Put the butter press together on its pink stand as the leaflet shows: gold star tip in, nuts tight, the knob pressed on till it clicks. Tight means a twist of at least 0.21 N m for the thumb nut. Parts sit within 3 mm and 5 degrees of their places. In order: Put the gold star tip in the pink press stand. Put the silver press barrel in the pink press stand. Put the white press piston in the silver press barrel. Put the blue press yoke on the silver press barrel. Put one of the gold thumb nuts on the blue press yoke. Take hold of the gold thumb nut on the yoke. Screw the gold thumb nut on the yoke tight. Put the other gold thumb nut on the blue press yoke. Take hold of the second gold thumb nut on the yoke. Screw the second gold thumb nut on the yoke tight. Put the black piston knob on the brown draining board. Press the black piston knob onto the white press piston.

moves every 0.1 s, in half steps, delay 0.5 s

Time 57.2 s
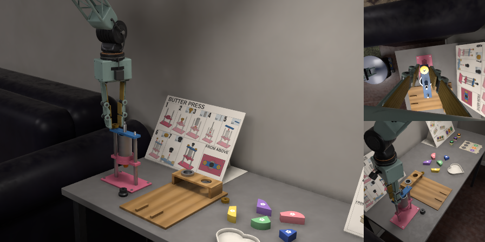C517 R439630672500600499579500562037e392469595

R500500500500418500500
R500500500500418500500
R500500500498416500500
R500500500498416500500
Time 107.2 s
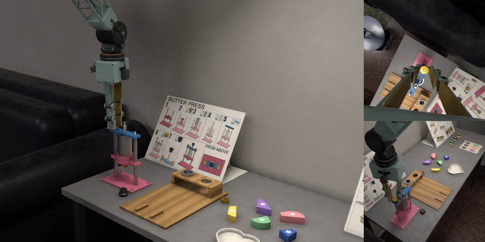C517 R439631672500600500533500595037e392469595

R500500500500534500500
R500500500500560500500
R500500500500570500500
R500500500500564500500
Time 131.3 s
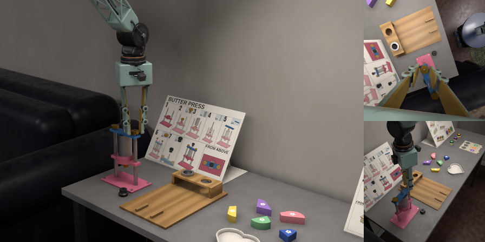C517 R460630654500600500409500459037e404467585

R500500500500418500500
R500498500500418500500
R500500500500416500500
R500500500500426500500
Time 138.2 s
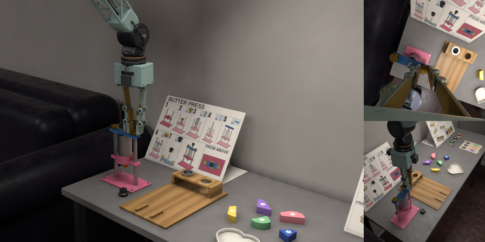C517 R460630654500600500589500455027e405467585

R500502500500456500500
R500502500500428500500
R500500500500418500500
R500500500500416500500
R500500500500416500500
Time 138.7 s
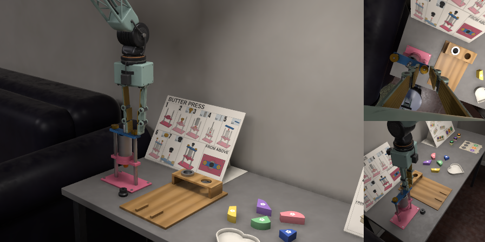C517 R460630654500600500589500455037e405467585

R500500500500416500500
R500500500498416500500
R500500500498418500500
R500500500500418500500
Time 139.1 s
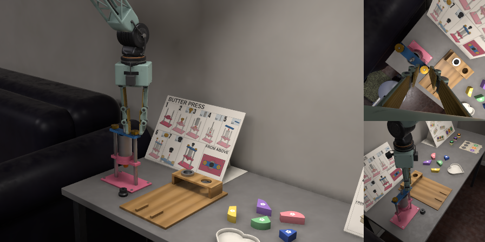C517 R460630654500600500600500503037e405467585

R500500500500416500500
R500500500500416500500
R500500500500416500500
R500500498500418502500
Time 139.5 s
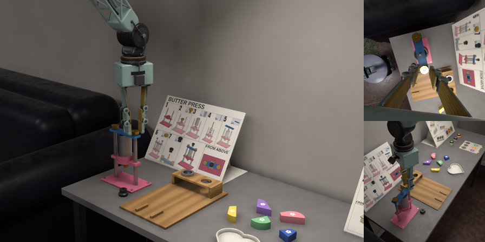C517 R460630654500600499580500559037e405467585

R500500500500416502500
R500500500500416500500
R500500500500416500500
R500498500500418500500
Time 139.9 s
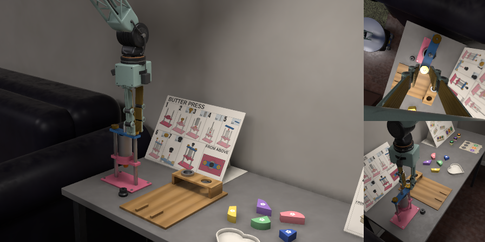C517 R460630654501600500533500595037e404467585

R500500500500418500500
R500502500500416500500
R500500500500416500500
R500500500498416500500
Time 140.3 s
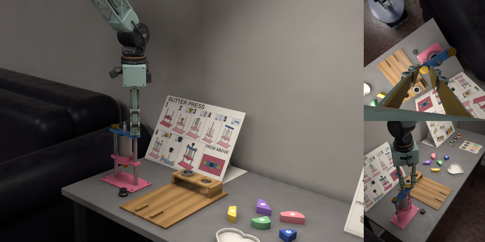C517 R460630654500600500473500596037e405467585

R500500500498418500500
R500500500500418500500
R500500500500416500500
R500500500500416500500
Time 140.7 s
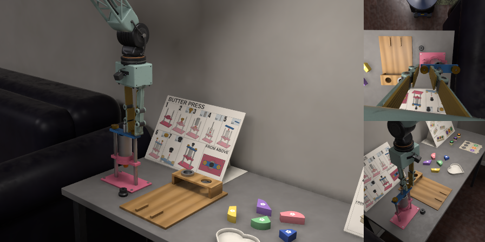C517 R460630654500600500428500569037e405467585

R500500500500416500500
R500500500500418500500
R500500500500418500500
R500500500500416500500
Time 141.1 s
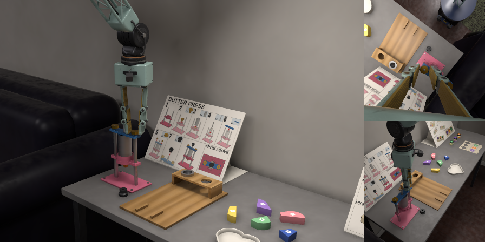C517 R460630654500600499400500509037e405467585

R500500500500416500500
R500500500500416500500
R500500500500418500500
R500500500500418502500
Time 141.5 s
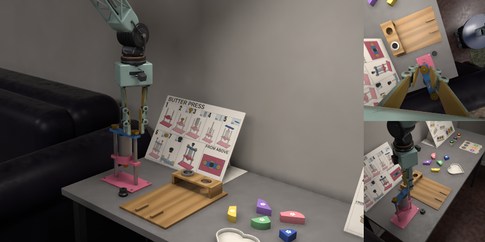C517 R460630654500600499410500457037e405467585

R500500500500416502500
R500500500500416500500
R500500500500420500500
R500500500500448500500
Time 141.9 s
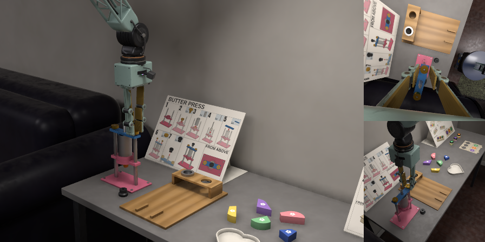C517 R460630654501600500450500413037e404467585

R500500500500480500500
hold
hold
R500500500500500500463
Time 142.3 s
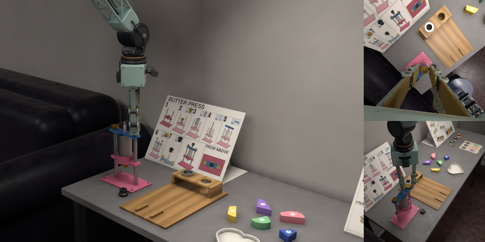C517 R460630654500600500508500400037e405467585

hold
hold
hold
hold
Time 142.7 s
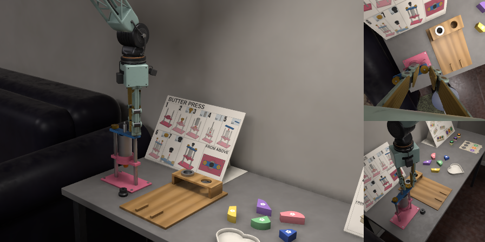C517 R460630654500600500531500405037e405467585

hold
R500500500500504500500
R500500500498530500500
R500500500500562500500
R500500500500580500500
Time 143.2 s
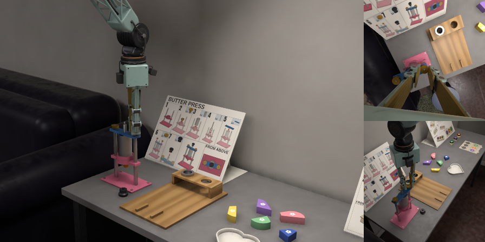C517 R460630654500600500531500405027e405467585

R500500500500584500500
R500500500500584500500
R500500500500584500500
R500500500500584500500
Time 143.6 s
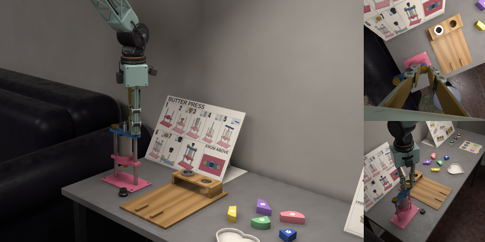C517 R460630654500600500517500402027e405467585

R500500500500584500500
R500500500500582500500
R500500498500582500500
R500500498500584500500
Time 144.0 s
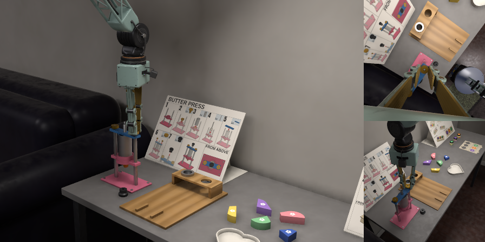C517 R460630654500600500465500406027e405467585

R500500498500584500500
R500500498500582500500
R500500498500582500500
R500498498500584500500
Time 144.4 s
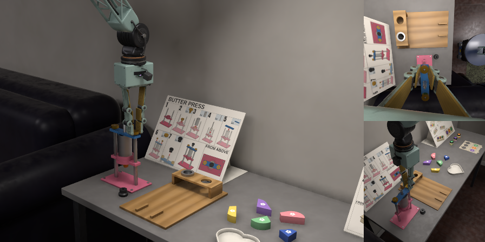C517 R460630654500600500418500443027e405467585

R500498498500584500500
R500498498500584500500
R498498498500584500500
R498498498500584500500
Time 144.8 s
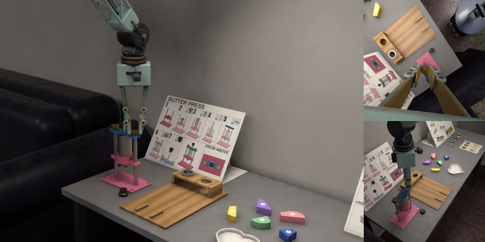C517 R460630654500600500400500499027e405467585

R498498498500584500500
R498498498498582500500
R498498498500582500500
R498498500500584500500
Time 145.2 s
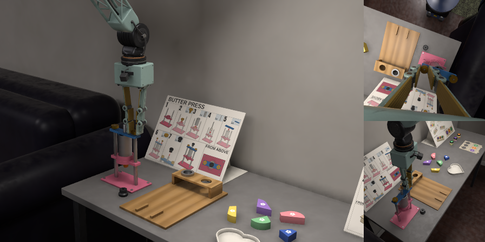C517 R460630654500600500417500556027e405467585

R498498500500584500500
R498498500500584500500
R498498500500584500500
R498498500500584500500
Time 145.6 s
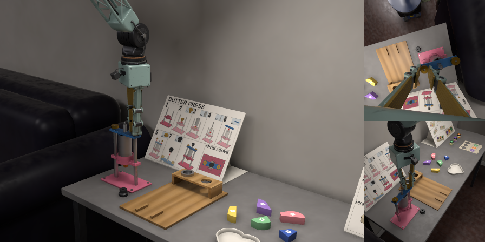C517 R460630654500600500470500596027e405467585

R498498500500582500500
R498498500500582500500
R498498500500584500500
R498498500500584500500
